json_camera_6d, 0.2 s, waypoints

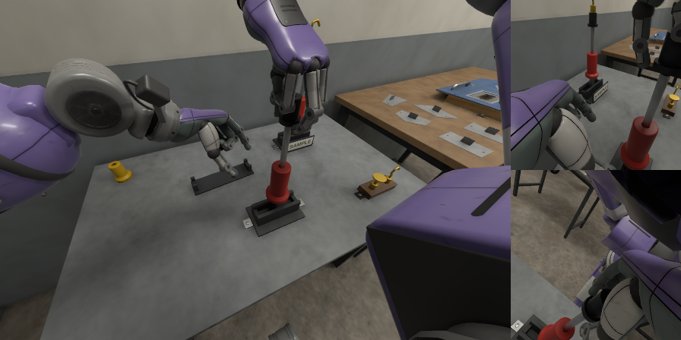R 53 -84 265, 0 70 72, 52 61 -60, 38, tips 15 21 124, 24 73 125, 6 73 125, -10 40 66. L -32 -26 345, 55 68 49, -29 70 -65, 44, tips 15 -6 124, 15 -87 125, 6 -44 74, -10 -40 66. Base. Camera 425, 0 -70 -72
{"right": {"position": [0.053, -0.084, 0.265], "rotation": [0.856, -0.371, 0.360, 0.517, 0.612, -0.598], "gripper": 0.038, "thumb": [0.015, 0.021, 0.124], "index": [0.024, 0.073, 0.125], "middle": [0.006, 0.073, 0.125], "ring": [-0.010, 0.040, 0.066]}, "left": {"position": [-0.032, -0.026, 0.345], "rotation": [0.780, -0.217, -0.588, -0.291, 0.705, -0.647], "gripper": 0.044, "thumb": [0.015, -0.006, 0.124], "index": [0.015, -0.087, 0.125], "middle": [0.006, -0.044, 0.074], "ring": [-0.010, -0.040, 0.066]}, "base": [0.000, 0.000, 0.000]}

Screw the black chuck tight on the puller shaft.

{"right": {"position": [0.053, -0.083, 0.264], "rotation": [0.857, -0.370, 0.358, 0.515, 0.615, -0.597], "gripper": 0.030, "thumb": [0.015, 0.025, 0.124], "index": [0.024, 0.068, 0.125], "middle": [0.006, 0.068, 0.125], "ring": [-0.010, 0.040, 0.066]}, "left": {"position": [-0.032, -0.026, 0.345], "rotation": [0.779, -0.217, -0.588, -0.291, 0.705, -0.646], "gripper": 0.044, "thumb": [0.015, -0.006, 0.124], "index": [0.015, -0.088, 0.126], "middle": [0.006, -0.044, 0.074], "ring": [-0.010, -0.041, 0.065]}, "base": [0.000, 0.000, 0.000]}
